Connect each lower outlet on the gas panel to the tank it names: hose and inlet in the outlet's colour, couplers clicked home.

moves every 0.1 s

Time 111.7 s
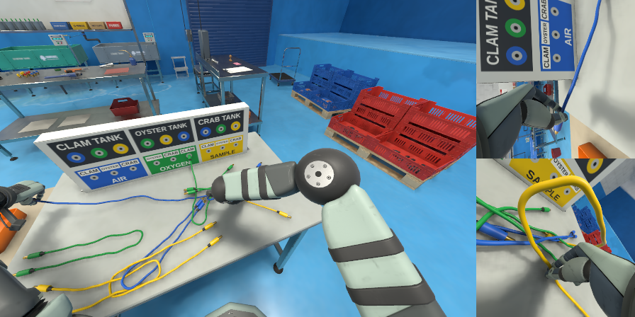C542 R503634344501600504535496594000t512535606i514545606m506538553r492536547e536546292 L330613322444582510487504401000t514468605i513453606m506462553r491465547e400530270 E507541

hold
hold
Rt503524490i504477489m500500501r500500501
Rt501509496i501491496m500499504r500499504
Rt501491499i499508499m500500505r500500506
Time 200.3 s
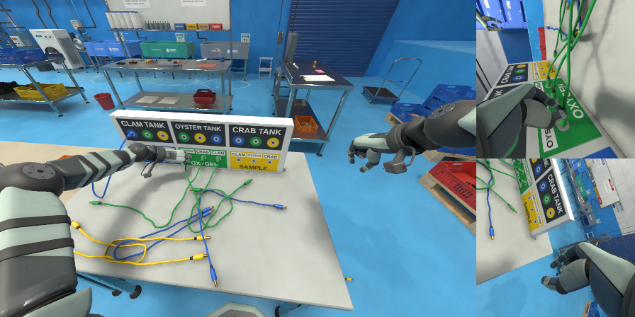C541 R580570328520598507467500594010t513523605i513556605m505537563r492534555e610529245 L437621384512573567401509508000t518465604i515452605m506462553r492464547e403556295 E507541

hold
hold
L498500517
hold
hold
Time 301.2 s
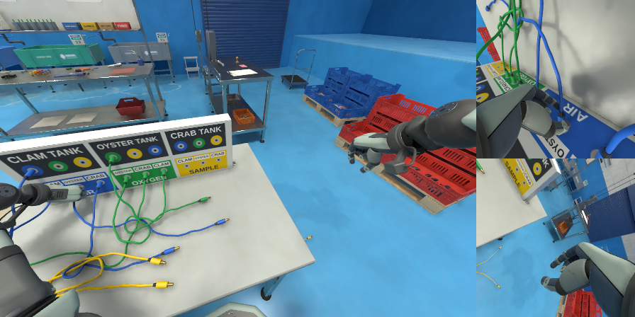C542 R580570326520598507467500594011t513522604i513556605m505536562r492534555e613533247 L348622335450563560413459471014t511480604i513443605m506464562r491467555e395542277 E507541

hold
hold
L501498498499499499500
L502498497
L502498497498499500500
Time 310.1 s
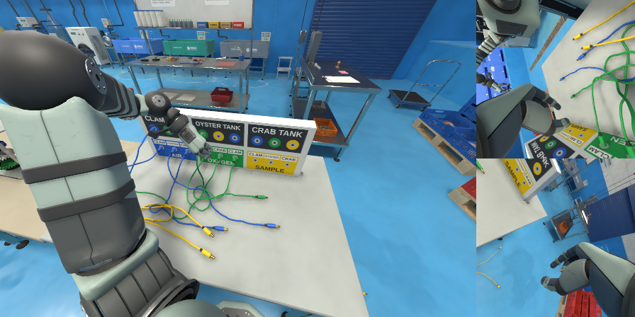C542 R617570277521598496516500599011t513522604i513556605m505536562r492534555e608533192 L474585352537581545444481581011t512477604i513444605m505464562r491466555e446511296 E535541

L542510466495512501500
L542513468495512501500
L542516467494511501500
L542518467494512502500
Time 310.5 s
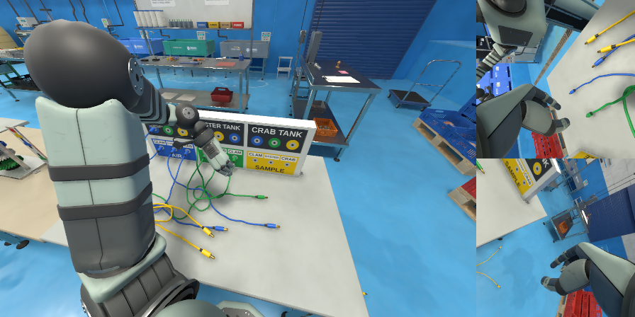C542 R617570277521598496516500599011t513522604i513556605m505536562r492534555e608533192 L493591338543585531459487590011t512477604i513444605m505464562r491466555e460509295 E535541

L541520467495512502500
L541522468495512502500
L541523468495512502500
L541523468495512503500
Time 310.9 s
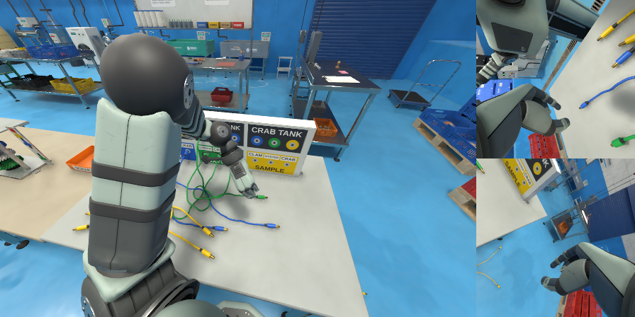C542 R617570277521598496516500599011t513522604i513556605m505536562r492534555e608533192 L511601324544588517476493597011t512477604i513444605m505464562r491466555e474511296 E535541

L541523467496512503500e527511504
L541523468496512503500e525513505
L541523468496512503500
L540522469496512503500
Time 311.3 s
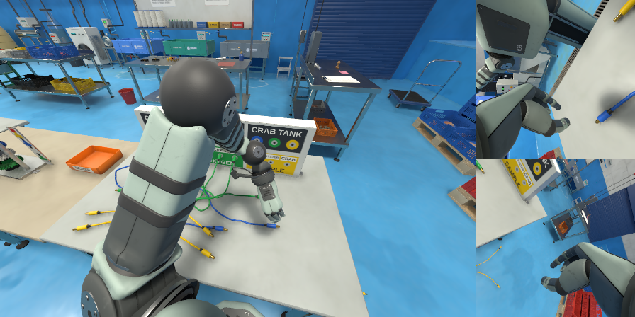C542 R617570277521598496516500599011t513522604i513556605m505536562r492534555e608533192 L530611310541591503494499600011t512477604i513444605m505464562r491466555e487517298 E535541

L537521471496511503500
L530517477497508503500
L523514482498507502500
L514508488499505501500
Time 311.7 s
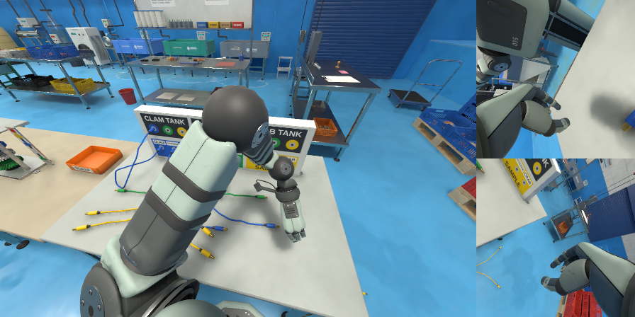C542 R617570277521598496516500599011t513522604i513556605m505536562r492534555e607533192 L542618300537593494507503600011t512477604i513444605m505464562r491466555e498524299 E535541

L507504493
L502501497
hold
hold
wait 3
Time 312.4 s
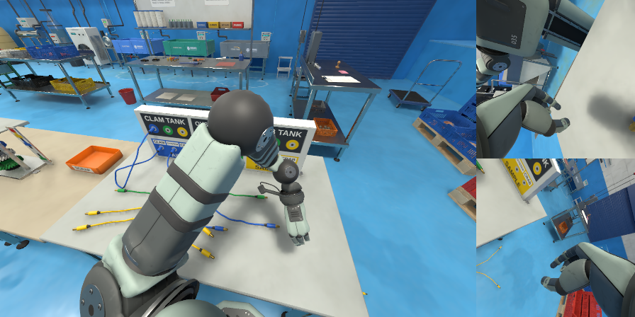C542 R617570277521598496516500599011t513522604i513556605m505536562r492534555e607533192 L544619299537593494508503600011t512477604i513444605m505464562r491466555e500526298 E535541

L497500501
hold
hold
hold
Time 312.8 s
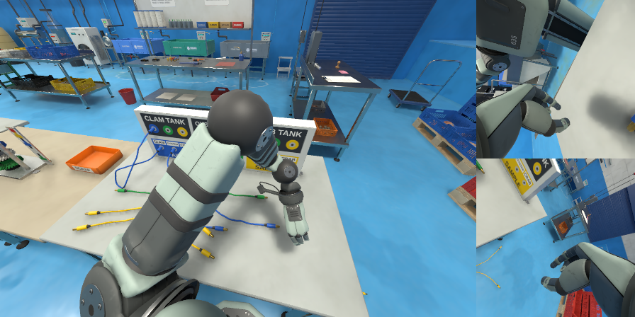C542 R617570277521598496516500599011t513522604i513556605m505536562r492534555e607533192 L543619299537593494507503600011t512477604i513444605m505464562r491466555e499526299 E535541

B501504503
B504516513
B508531525
B510544534
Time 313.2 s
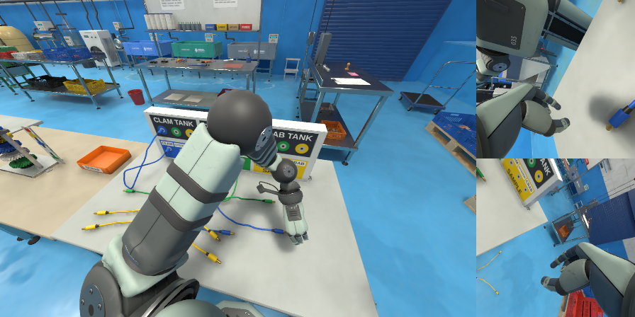C541 R616570278520598497516500599011t513522604i513556605m505536562r492534555e607533191 L542619301537593495507503600011t512477604i513444605m505464562r491466555e500526299 E535541

B511548537
B510544534
B507531524
B503514511
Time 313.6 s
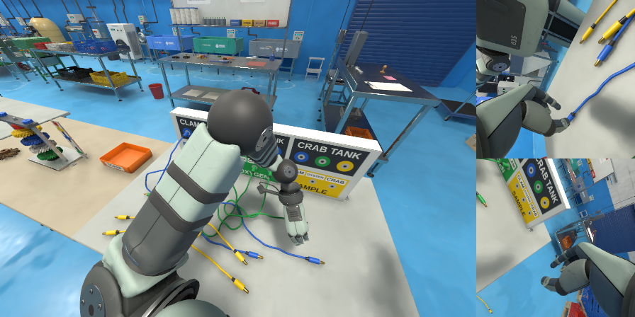C542 R617570276521598496516501599011t513522604i513556605m505536562r492534555e610533188 L544619298538592493508504600011t512477604i513444605m505464562r491466555e502525296 E535541

hold
hold
hold
hold
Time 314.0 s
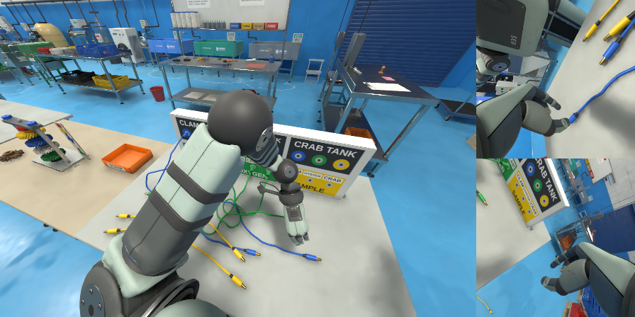C541 R617570277520598497516500599011t513522604i513556605m505536562r492534555e607533192 L543619300537593494508503600011t512477604i513444605m505464562r491466555e499526299 E535541

hold
hold
hold
hold
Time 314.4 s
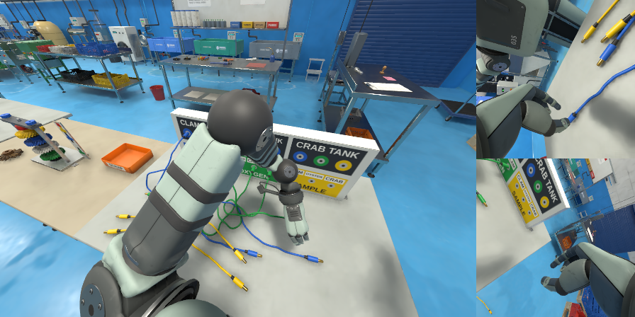C542 R617570277521598496516500599011t513522604i513556605m505536562r492534555e607533192 L543619299537593494507503600011t512477604i513444605m505464562r491466555e500526299 E535541

hold
hold
L499499503
L500497507
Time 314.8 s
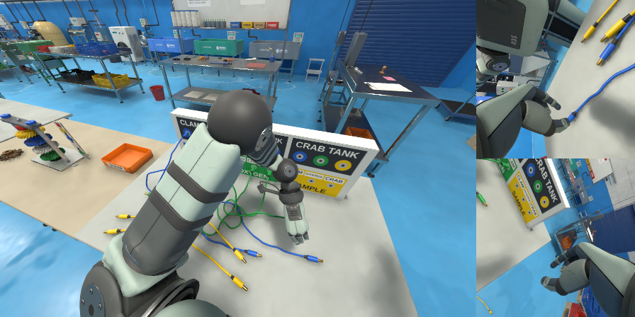C542 R617570277521598496516500599011t513522604i513556605m505536562r492534555e608533192 L543619300537593494507503600011t512477604i513444605m505464562r491466555e499526299 E535541

L502494514
L504492521
L506490528
L507489533
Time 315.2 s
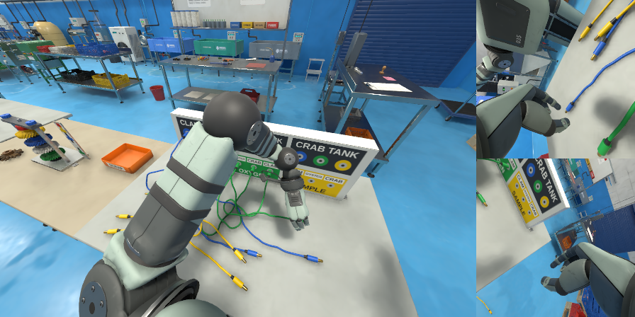C542 R617570277521598497516500599011t513522604i513556605m505536562r492534555e607533192 L546615310537593494507503600011t512477604i513444605m505464562r491466555e496528305 E535541

L507495532
L505503527
L504512519
L502518512
